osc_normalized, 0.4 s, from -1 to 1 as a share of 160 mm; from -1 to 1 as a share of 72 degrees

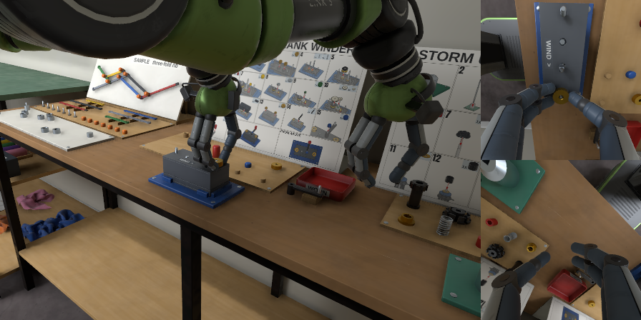R 450 -334 109, 1 0 -100, -68 73 0, 31, tips 0 -25 145, 12 23 146, -12 23 146. L 403 -55 74, -1 0 -100, 100 -9 -1, 19, tips 0 19 144, 12 -17 146, -12 -17 146. Base. Camera -50 -405 302, 78 51 -37, 56 -82 5

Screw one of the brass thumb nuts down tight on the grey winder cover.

[0.000, 0.000, 0.000, 0.000, 0.000, 0.000, 0.51, 0.000, 0.000, 0.000, 0.000, 0.000, 0.000, 0.000, 0.000, 0.000, -0.002, 0.006, 0.002, 0.004, -0.004, 0.698, 0.74, 0.000, 0.000, 0.000, 0.000, 0.000, 0.000, 0.000, 0.000, 0.000, 0.000, 0.000, 0.000]
